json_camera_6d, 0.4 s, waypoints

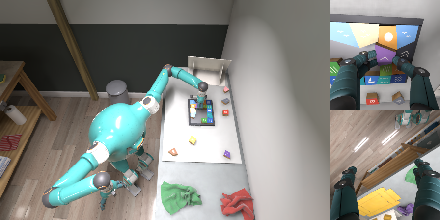R -264 440 1116, 2 60 80, 62 -64 46, 126, tips 0 -75 146, 12 74 147, -12 74 147. L 270 -38 1715, 2 53 85, 7 -85 53, 31, tips 0 24 145, 12 -25 146, -12 -23 146. Base. Camera 1412, -2 -60 -80
{"right": {"position": [-0.264, 0.440, 1.116], "rotation": [-0.784, -0.489, 0.383, 0.621, -0.636, 0.458], "gripper": 0.126, "thumb": [0.000, -0.075, 0.146], "index": [0.012, 0.074, 0.147], "middle": [-0.012, 0.074, 0.147]}, "left": {"position": [0.270, -0.038, 1.715], "rotation": [-0.998, -0.047, 0.049, 0.066, -0.847, 0.528], "gripper": 0.031, "thumb": [0.000, 0.024, 0.145], "index": [0.012, -0.025, 0.146], "middle": [-0.012, -0.023, 0.146]}, "base": [0.000, 0.000, 0.000]}

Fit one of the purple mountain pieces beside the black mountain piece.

{"right": {"position": [-0.264, 0.440, 1.116], "rotation": [-0.783, -0.487, 0.387, 0.621, -0.636, 0.458], "gripper": 0.126, "thumb": [0.000, -0.075, 0.146], "index": [0.012, 0.074, 0.147], "middle": [-0.012, 0.074, 0.147]}, "left": {"position": [0.271, -0.030, 1.719], "rotation": [-0.998, -0.055, 0.029, 0.061, -0.947, 0.314], "gripper": 0.017, "thumb": [0.000, 0.007, 0.139], "index": [0.012, -0.009, 0.141], "middle": [-0.012, -0.010, 0.142]}, "base": [0.000, 0.000, 0.000]}
